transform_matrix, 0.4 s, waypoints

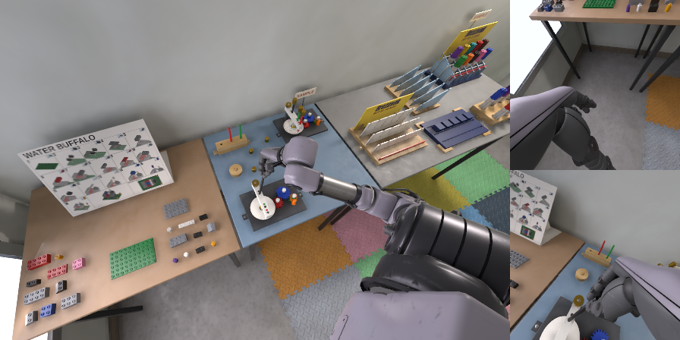R 392 -360 210, 2 29 -96, 85 -50 -13, 1, tips 15 38 124, 21 53 126, 5 55 125, -12 41 60, -27 39 55. L 77 286 51, -41 -35 -84, -86 -17 49, 96, tips 15 12 123, 26 -105 124, 5 -106 125, -16 -106 122, -40 -102 103. Base. Head -53 60. Camera 200 -54 856, 30 -40 -87, -80 -60 0
right matrix: 0.520 0.854 0.020 0.392 0.814 -0.503 0.289 -0.360 0.257 -0.134 -0.957 0.210; gripper: 0.001; thumb: 0.015 0.038 0.124; index: 0.021 0.053 0.126; middle: 0.005 0.055 0.125; ring: -0.012 0.041 0.060; little: -0.027 0.039 0.055
left matrix: 0.311 -0.856 -0.412 0.077 -0.923 -0.168 -0.347 0.286 0.228 0.488 -0.842 0.051; gripper: 0.096; thumb: 0.015 0.012 0.123; index: 0.026 -0.105 0.124; middle: 0.005 -0.106 0.125; ring: -0.016 -0.106 0.122; little: -0.040 -0.102 0.103
base: 0.000 0.000 0.000
head: -0.922 1.048

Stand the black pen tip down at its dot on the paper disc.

right matrix: 0.510 0.858 0.061 0.390 0.843 -0.513 0.163 -0.346 0.171 -0.032 -0.985 0.204; gripper: 0.000; thumb: 0.016 0.043 0.123; index: 0.021 0.049 0.125; middle: 0.005 0.053 0.124; ring: -0.011 0.041 0.060
left matrix: 0.310 -0.856 -0.413 0.077 -0.924 -0.169 -0.344 0.288 0.225 0.488 -0.843 0.052
